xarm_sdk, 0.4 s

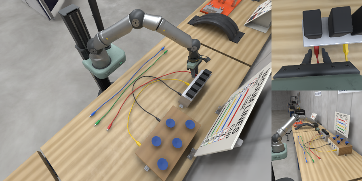R 696 329 62, 38 0 -92, 0 -100 0, 33. Base. Camera 793 -344 822, -37 34 -86, 74 67 -6
arm.set_servo_cartesian([695.7, 329.2, 62.4, -180.0, -22.3, 0.1])
arm.set_gripper_position(259)
base.move(0.0, 0.0, 0.0)

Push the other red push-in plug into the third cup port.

arm.set_servo_cartesian([691.6, 328.7, 68.6, -180.1, -21.9, -0.3])
